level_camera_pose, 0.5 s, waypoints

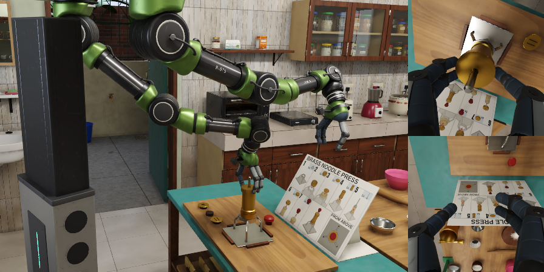R 456 366 1339, -11 99 -5, -46 -1 89, 61, tips 0 -40 145, 12 39 146, -12 38 146. L 183 556 1380, 9 99 -14, -58 16 80, 52, tips 0 35 145, 12 -35 147, -12 -33 146. Base. Camera 774, 1 25 97, 100 -2 0
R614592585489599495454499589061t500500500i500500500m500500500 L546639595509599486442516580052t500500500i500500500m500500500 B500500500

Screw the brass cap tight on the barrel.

R614591585489599495454499589062t500499500 L546639595491599487554516583037t500483497i500514497m500512498
